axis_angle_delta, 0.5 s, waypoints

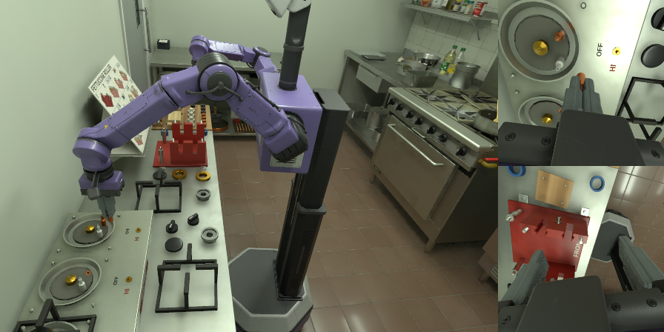R 385 -350 247, 0 0 -100, -87 -50 -1, 94. L 560 369 165, 0 -1 -100, -100 -2 0, 5. Base. Camera 244 1020 771, -8 -83 -55, -100 3 9

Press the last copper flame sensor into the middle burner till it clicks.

right position: 0.0 0.0 0.0
left position: 1.7 11.2 -2.4; rotation: 0.03 0.00 1.00 18.9; gripper: 0.0
base: 0.0 0.0 0.0
